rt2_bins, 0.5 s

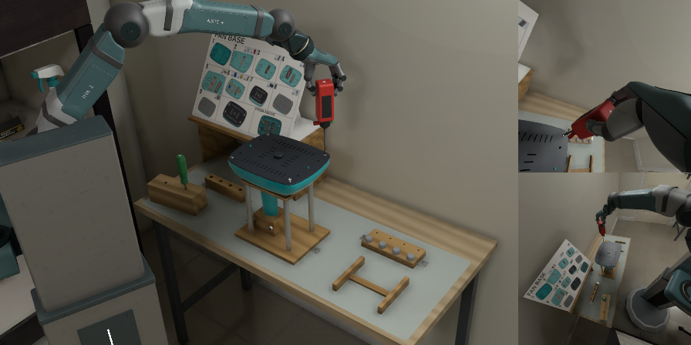R -11 -692 477, -5 -1 -100, -6 -100 1, 33, tips 30 28 123, 20 78 126, 3 74 126. Base. Camera -1278 78 1194, 77 -34 -54, -45 -89 -7

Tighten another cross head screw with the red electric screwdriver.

0 127 128 128 129 128 126 208 128 128 128 128 128 128 128 128 128 128 128 128
